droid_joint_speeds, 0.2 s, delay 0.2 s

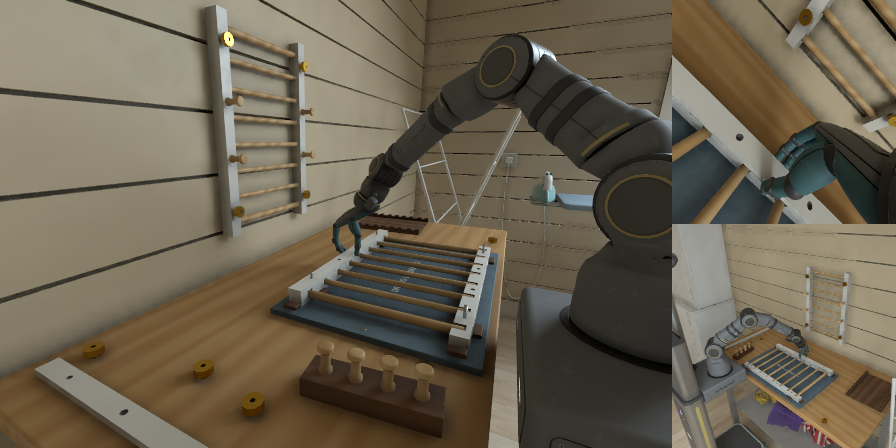R joints 38 44 9 84 22 28 -49, 545 -226 47, -12 3 -99, 99 -1 -12, 24, tips 14 16 106, 18 52 104, 3 52 103. Torso joints 575. Base. Camera 216 474 309, 45 -86 -24, -89 -46 0

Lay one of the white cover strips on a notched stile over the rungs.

[0.00, 0.00, 0.00, 0.00, 0.00, 0.00, 0.00, 0.30, 0.001, 0.013, 0.005, 0.004, 0.034, 0.006, -0.004, 0.026, 0.014, 0.000, 0.000, 0.000, 0.00]
